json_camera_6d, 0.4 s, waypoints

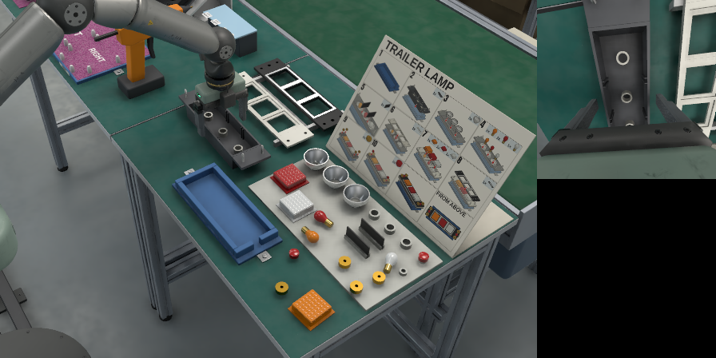R -113 -137 1623, -1 71 70, 85 -37 38, 104. Base. Camera 1089, 1 -71 -70
{"arm": {"position": [-0.113, -0.137, 1.623], "rotation": [-0.534, -0.599, 0.597, 0.846, -0.370, 0.385], "gripper": 0.104}, "base": [0.000, 0.000, 0.000]}

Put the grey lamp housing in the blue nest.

{"arm": {"position": [-0.113, -0.132, 1.628], "rotation": [-0.534, -0.599, 0.597, 0.846, -0.372, 0.383], "gripper": 0.104}, "base": [0.000, 0.000, 0.000]}
